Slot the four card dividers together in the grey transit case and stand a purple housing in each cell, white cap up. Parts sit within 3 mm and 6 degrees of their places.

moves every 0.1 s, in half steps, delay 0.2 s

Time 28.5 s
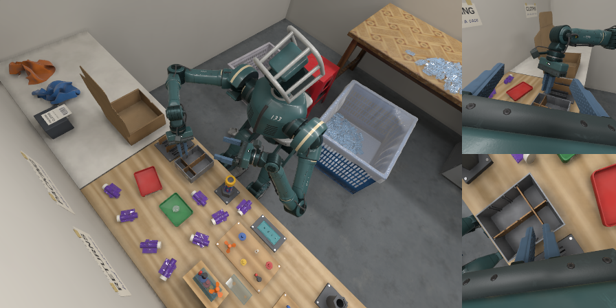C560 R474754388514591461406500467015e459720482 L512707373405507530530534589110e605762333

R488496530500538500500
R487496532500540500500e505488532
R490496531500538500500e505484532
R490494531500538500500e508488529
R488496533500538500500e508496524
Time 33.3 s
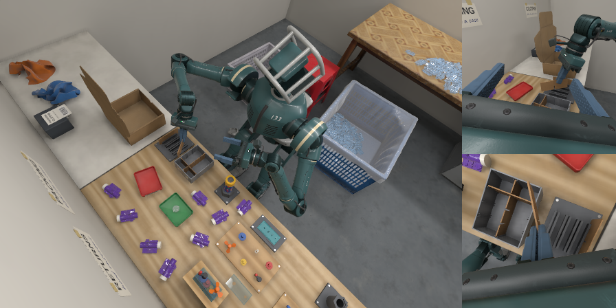C560 R473749402494591458401500514002e461716496 L512707373405507530530534589110e605762333

R516500477497462500500e495498482
R518498478497460500500
R516498480500460500500
R516498480500462500500
R516500480500462500500
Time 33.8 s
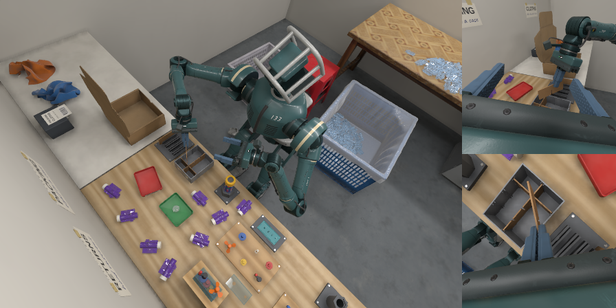C560 R477749396509590458402500478002e460717490 L512707373405507530530534589110e605762333

R516500480500462500500
R516502480500462500500
R516502480500462500500
R514504483500464500500
R511508485500470500500
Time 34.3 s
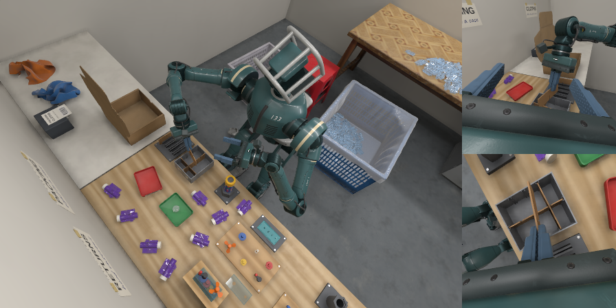C560 R482749390523591464416500446002e459718482 L512707373405507530530534589110e605762333

R508512491500478500500
R504510496500488500500
hold
hold
hold
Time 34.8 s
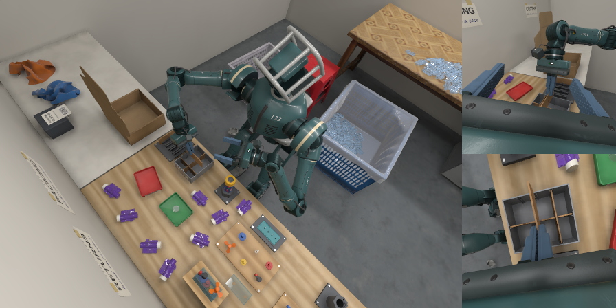C560 R484751388530591470428500430002e459720477 L512707373405507530530534589110e605762333

R499508499
R500518497
R500524497
R500528500
R499534501
R500540500
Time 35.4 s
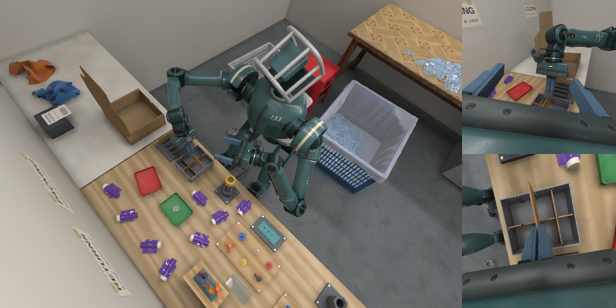C560 R484754387530591470428500430002e459721477 L512707373405507530530534589110e605762333

R500542500
R500542500
R499536501
R500528500
R500514500
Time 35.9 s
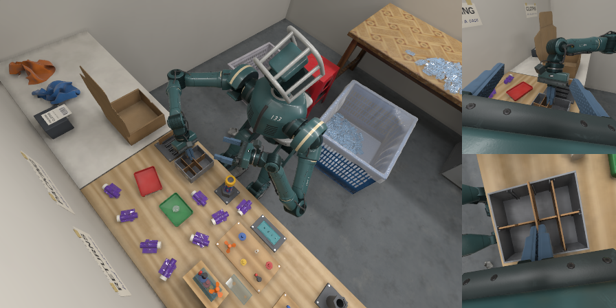C560 R484764387530591470428500430002e459725478 L512707373405507530530534589110e605762333

hold
hold
R500504500503500500513
hold
hold
hold
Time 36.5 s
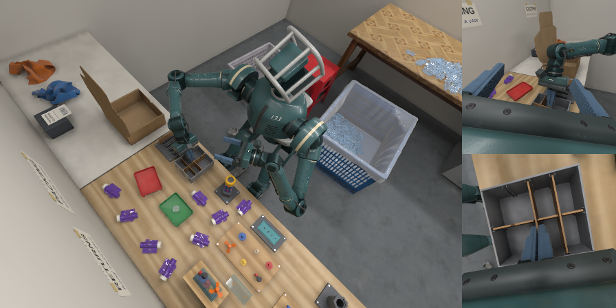C560 R484768388530591470428501430004e459726479 L513707373405507530530534589110e605762333

R500484500500506500500e499486501
R497456500500514500500
R492440506499524501500
R488446516499532499500
R481460523499536499500
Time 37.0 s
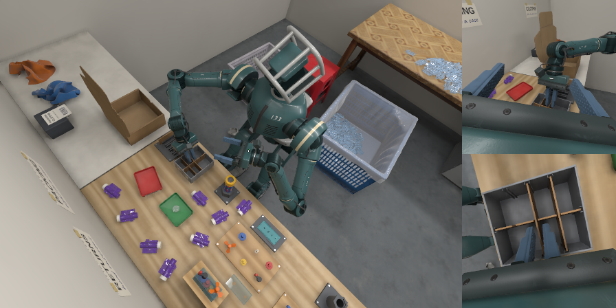C560 R484764387528591469425501434015e459724479 L512707373405507530530534589110e605762333

R477472528500538500500
R474480531500538500500
R474484533500538500500
R473488535500540500500
R471492536500540500500
